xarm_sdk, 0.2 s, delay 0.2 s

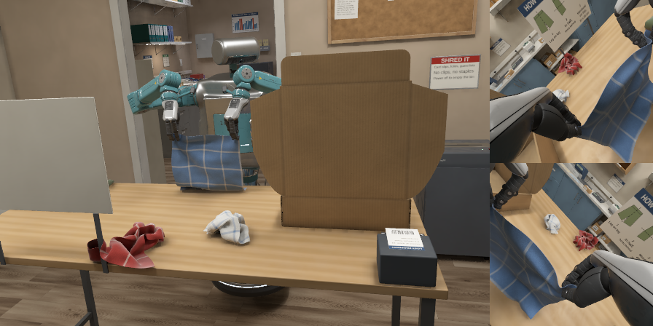R 571 -100 231, -18 -1 -98, 97 17 -17, 0, tips 15 40 124, 22 52 125, 4 52 124. L 568 131 231, -17 -1 -98, -97 15 17, 0, tips 14 -39 125, 20 -48 125, 4 -47 126. Base. Camera 1977 568 536, -93 -27 -27, -26 96 -7
right.set_servo_cartesian([570.7, -100.1, 231.2, -169.9, -1.4, 99.6])
right.set_gripper_position(0)
right.move_thumb(14.6, 39.8, 123.6)
right.move_index(22.1, 52.0, 125.3)
right.move_middle(4.0, 51.8, 124.2)
left.set_servo_cartesian([568.1, 130.6, 231.0, 170.2, -1.9, -98.2])
left.set_gripper_position(0)
left.move_thumb(13.6, -38.8, 125.4)
left.move_index(20.1, -47.5, 124.6)
left.move_middle(4.3, -47.3, 125.9)
base.move(0.0, 0.0, 0.0)

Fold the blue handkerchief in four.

right.set_servo_cartesian([594.0, -99.8, 211.4, -170.1, -1.4, 99.6])
right.move_thumb(16.2, 48.2, 120.8)
right.move_index(20.9, 44.7, 122.4)
right.move_middle(4.0, 51.2, 124.0)
left.set_servo_cartesian([590.8, 131.3, 211.1, 170.4, -1.8, -98.1])
left.move_thumb(15.8, -54.1, 119.9)
left.move_index(19.7, -41.0, 121.6)
left.move_middle(4.6, -42.9, 123.7)
base.move(-0.1, 0.0, 0.0)
